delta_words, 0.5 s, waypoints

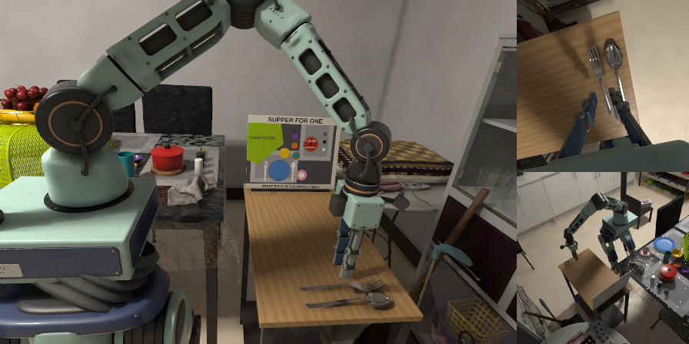R 214 435 512, -1 100 0, 9 0 -100, 29. Base. Camera 1248, 2 41 91, 100 -6 0

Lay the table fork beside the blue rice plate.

R left 2 down 50 ccw 1 B500500500
